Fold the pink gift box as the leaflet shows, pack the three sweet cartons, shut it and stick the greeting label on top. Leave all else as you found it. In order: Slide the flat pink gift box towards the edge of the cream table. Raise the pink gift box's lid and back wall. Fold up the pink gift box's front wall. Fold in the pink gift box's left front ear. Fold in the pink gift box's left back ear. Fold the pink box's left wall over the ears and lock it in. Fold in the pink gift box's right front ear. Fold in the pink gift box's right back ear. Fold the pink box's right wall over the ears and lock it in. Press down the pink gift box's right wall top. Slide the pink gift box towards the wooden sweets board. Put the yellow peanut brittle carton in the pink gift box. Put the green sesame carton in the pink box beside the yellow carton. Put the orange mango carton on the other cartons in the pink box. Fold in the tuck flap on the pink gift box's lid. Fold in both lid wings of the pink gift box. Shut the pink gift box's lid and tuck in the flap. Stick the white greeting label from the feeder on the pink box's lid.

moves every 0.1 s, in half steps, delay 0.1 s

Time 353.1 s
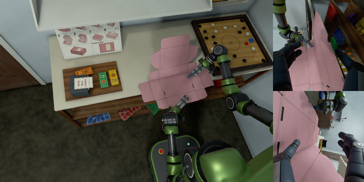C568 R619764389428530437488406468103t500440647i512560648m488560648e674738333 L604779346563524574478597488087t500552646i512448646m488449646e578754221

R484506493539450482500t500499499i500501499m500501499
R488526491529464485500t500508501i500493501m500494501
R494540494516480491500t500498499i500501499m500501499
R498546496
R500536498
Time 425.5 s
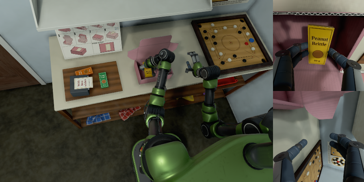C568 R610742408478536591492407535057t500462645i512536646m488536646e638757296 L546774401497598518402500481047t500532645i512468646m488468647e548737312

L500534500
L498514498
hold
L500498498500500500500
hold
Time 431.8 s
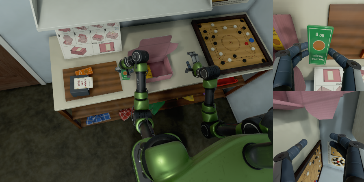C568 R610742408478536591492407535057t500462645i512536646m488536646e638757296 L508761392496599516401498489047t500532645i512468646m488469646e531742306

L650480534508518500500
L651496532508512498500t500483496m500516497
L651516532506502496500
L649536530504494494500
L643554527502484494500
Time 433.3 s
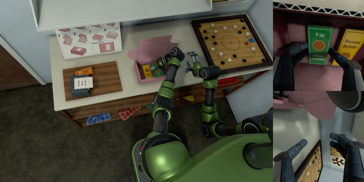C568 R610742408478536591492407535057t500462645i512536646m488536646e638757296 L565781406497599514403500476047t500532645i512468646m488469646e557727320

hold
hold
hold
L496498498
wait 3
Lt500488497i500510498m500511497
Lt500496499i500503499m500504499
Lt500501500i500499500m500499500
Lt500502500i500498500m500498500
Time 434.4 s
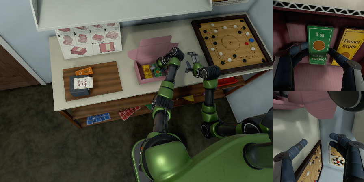C568 R610742408478536591492407535057t500462645i512536646m488536646e638757296 L564781406497599514403500477049t500533645i512467646m488468646e556727320

Lt500503500i500497500m500497500
Lt500503500i500496500m500497500
Lm500497500
Li500498500
L500496498
L500474496508506498500
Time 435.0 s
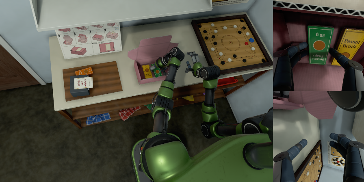C568 R610742408478536591492407535057t500462645i512536646m488536646e638757296 L564781406497599514403500477056t500536645i512464646m488464646e557727320

L494450494514512497500t500503500i500498500m500497500
L474434495516514499500
L448430497512512503500t500504500i500496500m500496500
L418432504508510506500t500504500m500496500
L394436506508508508500t500504500i500496500m500496500
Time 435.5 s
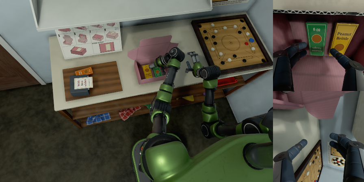C568 R610742408478536591492407535057t500462645i512536646m488536646e638757296 L561771406498598522401502483061t500539645i512462646m488462646e554732315

L380444506505506510500t500504500i500496500m500496500
L372450501506504508500t500504500i500496500m500497500
L364462497504500506500t500505500i500495500m500495500
L360472495502498504500
L354484490500494502500t500505500i500495500m500495500
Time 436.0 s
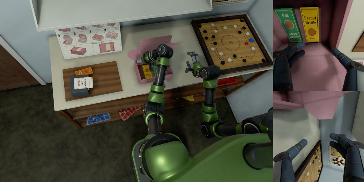C568 R610742408478536591492407535057t500462645i512536646m488536646e638757296 L533759406494596526401497487074t500546645i512455646m488455646e542736314

L351496486498490502500t500503500
L347508482496488500500t500505500i500495500m500495500
L347516482494486498500t500503500i500497500m500497500
L347520482494486496500t500505500i500495500m500494500
L349522482494484496500t500503500i500497500m500497500
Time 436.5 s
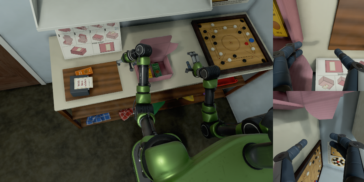C568 R610742408478536591492407535057t500462645i512536646m488536646e638757296 L505760403492597523402497481084t500551645i512450646m488450646e531737313

L351522484496486498500t500506500i500494500m500494500
L357522487496488498500t500503500i500497500m500497500
L364520491498490498500t500506500i500494500m500494500
L372516493500492500500t500503500i500497500m500497500
L382514494500492500500t500506500i500494500m500494500
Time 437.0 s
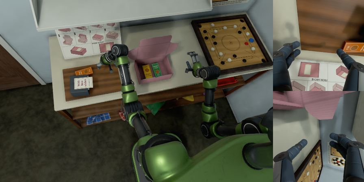C568 R610742408478536591492407535057t500462645i512536646m488536646e638757296 L473765400494598519404499472096t500557645i512444646m488444647e517734314

L392512494500492500500t500503500i500497500m500497500
L400510495t500506500i500494500m500494500
L408510495500494500500t500503500i500497500m500497500
L416508494t500506500i500494500m500494500
L422508494502494500500t500503500i500496500m500497500
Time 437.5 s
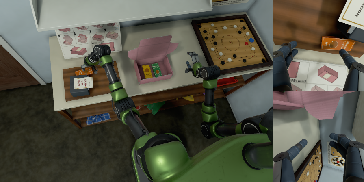C568 R610742408478536591492407535057t500462645i512536646m488536646e638757296 L450768398493598518405500467110t500564645i512438647m488437647e506727316

L426506492t500505500i500494500m500494500
L432506492500496500500
L454502494500496500500
L478500497
hold
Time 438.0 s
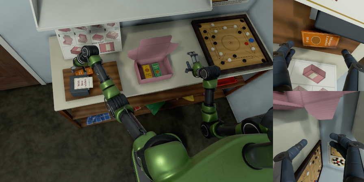C568 R609742408478536591492407535057t500462645i512536646m488536646e638757296 L434770397493598518407500464123t500570645i512431646m488430647e497721318

hold
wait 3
L504496498
hold
hold
hold
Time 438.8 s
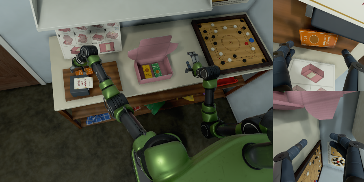C568 R609742408478536591492407535057t500462645i512536646m488536646e638757296 L434770397493598518407500464123t500570645i512430646m488430647e497721318

hold
L502514496
L502530496500502500500
L502544496
L502542496
L502536496
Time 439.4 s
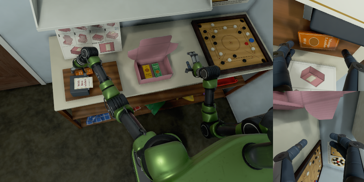C568 R609742408478536591492407535057t500462645i512536646m488536646e638757296 L434774397493598518407500464123t500570645i512430646m488430647e497721318

L502528496t500495500i500505500m500504500
Lt500494500m500505500
L500506498t500494500i500505500m500505500
Lt500496500i500505500m500504500
Lt500498501i500501500m500501500
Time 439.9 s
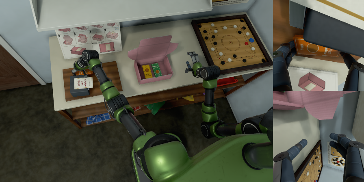C568 R609742408478536591492407535057t500462645i512536646m488536646e638757296 L434780397493598518407500464114t500566645i512435646m488435647e498722318

Lt500488502i500509502m500508502
L504494498t500478503i500516503m500515503
L516472505500502500500t500476502i500519503m500518503
L535448512500504500500
L579442524502508500500t500480502m500517502
L621452530502512500500t500481502i500517502m500516502
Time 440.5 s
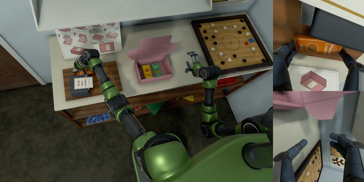C568 R609742408478536591492407535057t500462645i512536646m488536646e638757296 L436777398494598518406500465109t500562645i512436647m488436647e499722318

L653464524502514500500t500483502i500516502m500515502
L664466512500512498500m500514502
L668466499500508498500t500484502i500515502
L667462491500508498500t500485502i500514502m500513502
L667462489500508498500
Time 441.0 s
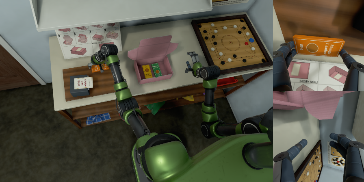C568 R610742408478536591492407535057t500462645i512536646m488536646e638757296 L469767403495598520404501473110t500563645i512436646m488436647e516732315

L665460489500508500500
L665462495500508500500
L664464500502510502500
L664468506504512502500t500486502m500512502
L666474511504512504500
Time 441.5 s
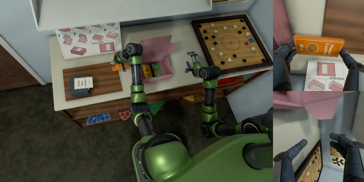C568 R610742408478536591492407535057t500462645i512536646m488536646e638757296 L501760402496598521402500479110t500563645i512436646m488436647e529736314

L667484515506512504500i500513502
L667496515506510502500
L664518506506506500500
L654540496504500496500
L627572489498492494500
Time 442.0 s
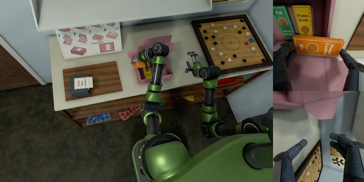C568 R610742408478536591492407535057t500462645i512536646m488536646e638757296 L536758406494597525401498486110t500563645i512436647m488436647e544735315

L595594485494486494500
L555590489490486495500
L524570495488488497500
L506538498492492498500
hold
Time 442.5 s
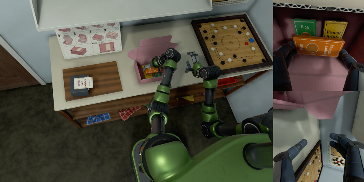C568 R610742408478536591492407535057t500462645i512536646m488536646e638757296 L555775405495598521402500479110t500563645i512436647m488436647e552733315

hold
hold
L498498498
hold
L496500500
hold
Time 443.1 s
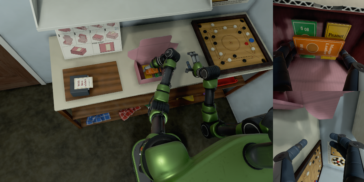C568 R610742408478536591492407535057t500462645i512536646m488536646e638757296 L555777405496598519403500477110t500563645i512436647m488436647e552732316

L496498498
hold
L498498498
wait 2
Lt500489502i500510502m500509502
Lt500496501i500503501m500503501
Lt500501500i500499500m500499500
Lt500502500i500498500m500498500
Lt500503500i500497500m500497500
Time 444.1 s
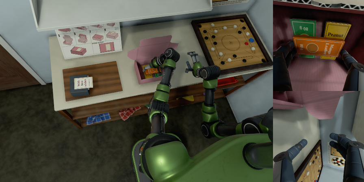C568 R610742408478536591492407535057t500462645i512536646m488536646e638757296 L555777405496598519403500477114t500565645i512434646m488434647e552732316

Lt500504500i500496500m500496500
Li500498500m500498500
Lt500503500
L498494498m500501500
L498468494508504496500
L496440492516508491500t500497500i500504500m500504500
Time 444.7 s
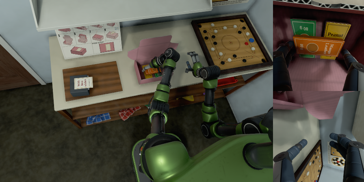C568 R610742408478536591492407535057t500462645i512536646m488536646e638757296 L555777405496598519403500477121t500570645i512431646m488431647e552732316

L490438491521504479500t500494502i500505501m500503501
L484450495522498467500t500496500i500503500m500502500
L482470499520490455500t500495501i500503501m500503501
L480480499519486449500t500488502i500509502m500509502
L480482499517482443500t500497500i500504500m500503500
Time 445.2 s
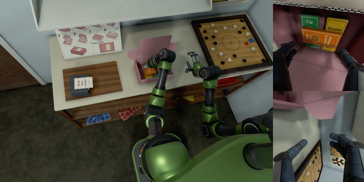C568 R610742408478536591492407535057t500462645i512536646m488536646e638757296 L553767405515593534405523478111t500564646i512436647m488435647e547738310

L480480497513480441500t500498499i500503499m500502499
L482480495509476436500t500501498i500501498m500500498
L484478495505474434500t500498499i500503499m500502499
L484480493501470434500t500497500i500504500m500503500
L484478493497470434500t500496500i500505500m500505500
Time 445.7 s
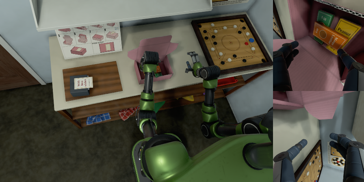C568 R610742408478536591492407535057t500462645i512536646m488536646e638757296 L550762405548573549434567466099t500558646i512443646m488441647e535743304

L484480491495470434500
L487480489491470433500t500496500i500504500m500504500
L489480487489468435500m500504500
L489480485485468435500t500494500i500505500m500504500
L491482486483468437500t500497500i500503500
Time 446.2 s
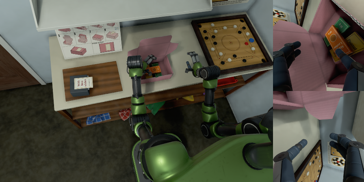C568 R610742408478536591492407535057t500462645i512536646m488536646e638757296 L548758403565548559481585451088t500553646i512448646m488447647e527746299

R492494500 L489484483479470437500t500496500i500504500m500503500
R456478504502500500500 L489486481477470439500t500488499i500511500m500510500
R413460508504500500500 L489486481475470439500t500496500i500505500m500505500
R381446510506500500500 L491490478473470439500m500505500
R367440511 L489492475471470440500t500497500i500503500m500503500
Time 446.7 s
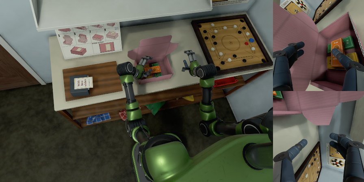C568 R601738409478534591492406533057t500462645i512536646m488536646e636756299 L546754400567529568527576441072t500544645i512456646m488454647e525749293

R365438513506500502500 L489494471471470440500t500499500i500501500
R365436513506498502500 L490496469473472441500t500496500i500503500
R365438511506498502500 L492498468475472443500t500488499i500510500m500509500
R365438509 L492500466475474445500t500495500i500505500m500505500
R371440511506500500500 L492502464477474447500m500505500
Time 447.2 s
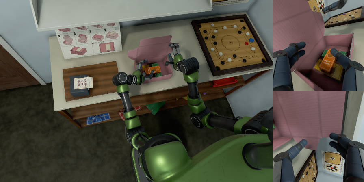C568 R572725411478531593493405530058t500462645i512536646m488536646e621751311 L544753395561516578567543439060t500537645i512462646m488460647e525753283

R381446518 L492506464479474447500t500495500i500504500m500504500
R412466539 L492512464483476449500t500489498i500508499m500508499
R447486559 L494520466484476453500t500498500i500502500m500502500
R477498553 L495536478490482467500t500503500m500501500
L497548490493490482500t500506501
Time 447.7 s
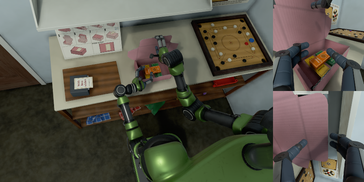C568 R552718418478529593493404528058t500462645i512536646m488536646e606741320 L542756388550506587586505450047t500531645i512468646m488466646e529757269

R502500508 L498546498
L500536500
hold
L502512498500500500500
hold
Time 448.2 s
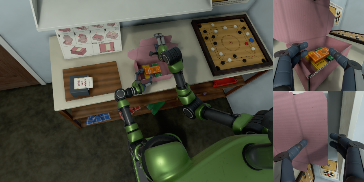C568 R551718420478528593493404528058t500462645i512536646m488536646e605740322 L541762387547505588588501453053t500535645i512466646m488466647e530757266

hold
hold
hold
R500512502
R500526504
R500536504
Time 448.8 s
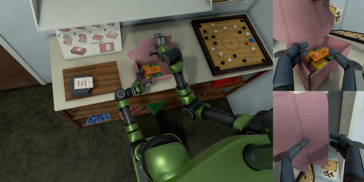C568 R551719421478529593493404528058t500462645i512536646m488536646e606740322 L541763387547505588588502453052t500535645i512466646m488466647e530757266

R502536502504500502500
R502528498514500505500
R502522496528500505500
R502520494538500508500t500500501
R502520494542500508500t500502500
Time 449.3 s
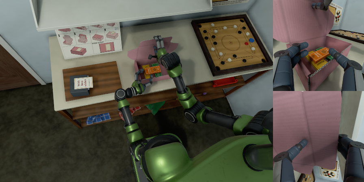C568 R551724421477519595496402518061t500462645i512540646m488540646e609744318 L541763387547505588588502453053t500535645i512466646m488466647e530757266

R502522494542500508500t500506500i500493500m500493500
R502524494544500508500t500509498i500490499m500490499
R502524494544500508500i500489499m500489499
R504524492544500508500t500505499i500491499m500490499
R505526490544500508500t500498501i500494500m500494500
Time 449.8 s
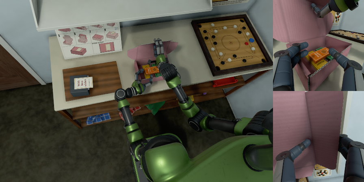C568 R552726420477488597503401488051t500471643i512539646m488539646e617751307 L541763387547504588588502453053t500535645i512466646m488466647e530757266

R505532486542498508500t500495501i500496500m500496500
R503536480532498508500t500491502i500498501m500498501
R505542474t500492501
R508544470496500500500i500497501m500497501
R508546468480500495500i500495500m500495500
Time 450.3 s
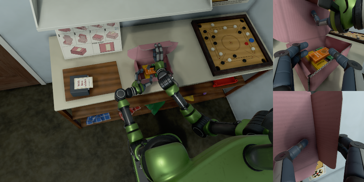C568 R553732416478466592508406467061t500463645i512540647m488540647e624755298 L541763387547505588588502453053t500535645i512466646m488466647e530757266

R508546468466500492500m500494500
R507544472460500492500i500494500
R505542478458500492500m500494500
R503538484458500492500i500493500m500493499 Lm500501500
R503526490470500492500
